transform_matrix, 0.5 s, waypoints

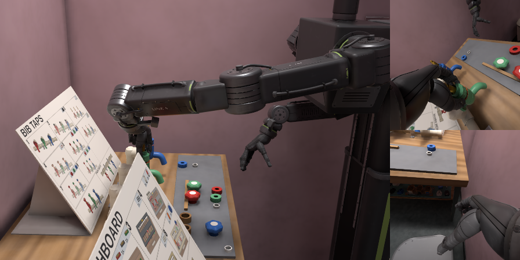R 207 -198 -25, -3 54 -84, 84 -44 -31, 81, tips 13 -10 103, 18 89 104, 3 90 105, -11 90 102, -24 88 86. L 598 40 125, 0 1 -100, 31 95 1, 31, tips 13 -17 104, 21 -61 106, 5 -62 104, -8 -35 47, -18 -35 43. Camera 573 1099 570, -11 -94 -33, -99 10 3
right matrix: 0.543 0.839 -0.028 0.207 0.715 -0.444 0.540 -0.198 0.441 -0.313 -0.841 -0.025; gripper: 0.081; thumb: 0.013 -0.010 0.103; index: 0.018 0.089 0.104; middle: 0.003 0.090 0.105; ring: -0.011 0.090 0.102; little: -0.024 0.088 0.086
left matrix: -0.952 0.305 0.000 0.598 0.305 0.952 0.006 0.040 0.002 0.006 -1.000 0.125; gripper: 0.031; thumb: 0.013 -0.017 0.104; index: 0.021 -0.061 0.106; middle: 0.005 -0.062 0.104; ring: -0.008 -0.035 0.047; little: -0.018 -0.035 0.043

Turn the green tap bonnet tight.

right matrix: 0.541 0.841 -0.028 0.207 0.716 -0.443 0.539 -0.198 0.440 -0.311 -0.842 -0.025
left matrix: -0.791 -0.612 -0.001 0.597 -0.612 0.791 0.004 0.039 -0.002 0.004 -1.000 0.125; gripper: 0.036; thumb: 0.013 -0.016 0.104; index: 0.021 -0.064 0.106; ring: -0.008 -0.035 0.048; little: -0.018 -0.034 0.044
